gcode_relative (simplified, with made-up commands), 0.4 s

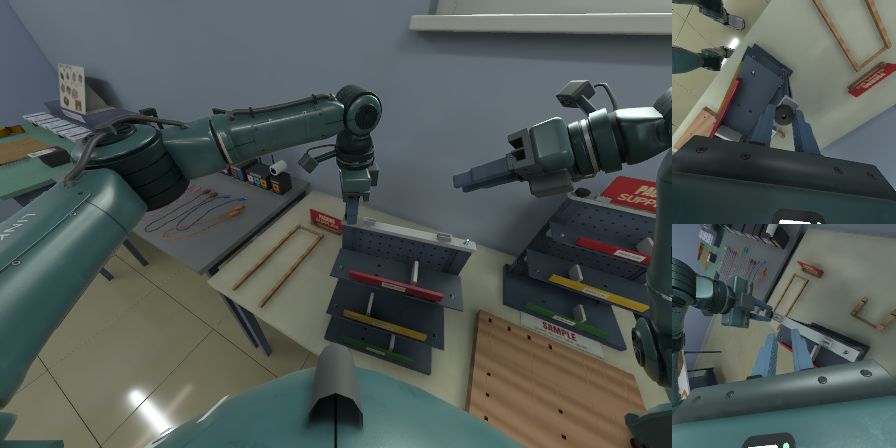R 426 -209 449, 46 61 -64, 35 -79 -50, 20. L 493 -33 330, 1 0 -100, 100 5 1, 25. Base. Head 0 42. Camera 113 0 642, 74 0 -67, 0 -100 0

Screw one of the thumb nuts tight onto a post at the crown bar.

T2 G91 G1 X0.1 Y-0.3 Z0.0 A0.3 B0.1 C-23.7 S20.7
